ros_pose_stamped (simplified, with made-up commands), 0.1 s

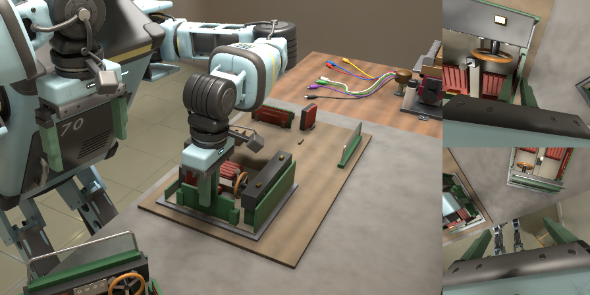R 389 -188 238, 0 0 -100, 0 -100 0, 110. L 459 12 64, 0 0 -100, 16 -99 0, 18. Base. Camera 925 -559 609, -52 68 -51, 78 62 2
right_pose: {position: {x: 0.3891, y: -0.1878, z: 0.2376}, orientation: {x: -1.000, y: 0.000, z: 0.000, w: 0.000}}
right_gripper: {position: 0.1100}
left_pose: {position: {x: 0.4589, y: 0.0123, z: 0.0643}, orientation: {x: 0.997, y: 0.082, z: 0.000, w: 0.001}}
left_gripper: {position: 0.0181}
base: {forward: 0.0000, left: 0.0000, turn_left: 0.000}

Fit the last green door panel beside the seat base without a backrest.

right_pose: {position: {x: 0.3893, y: -0.1879, z: 0.2373}, orientation: {x: -1.000, y: 0.000, z: 0.000, w: 0.000}}
left_pose: {position: {x: 0.4589, y: 0.0123, z: 0.0684}, orientation: {x: 0.997, y: 0.082, z: 0.000, w: 0.001}}
